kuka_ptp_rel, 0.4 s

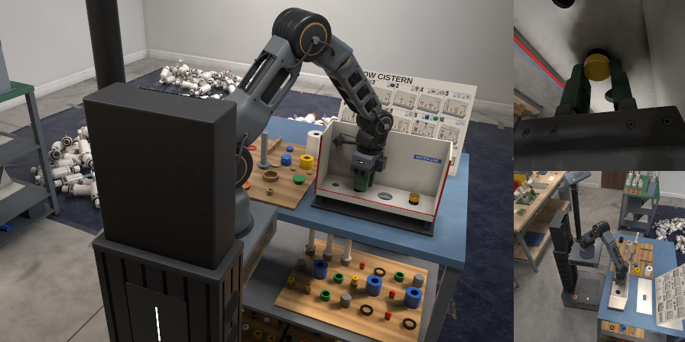R joints 42 29 110 0 41 -116, 383 -286 81, 0 0 -100, 96 -27 0, 26. Torso joints 483. Base. Camera -730 -365 701, 83 29 -48, 35 -94 3

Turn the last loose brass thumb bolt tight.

PTP_REL {A1 0.06, A2 -0.51, A3 0.91, A4 -0.02, A5 -0.58, A6 20.88}
GRIP(0.0)
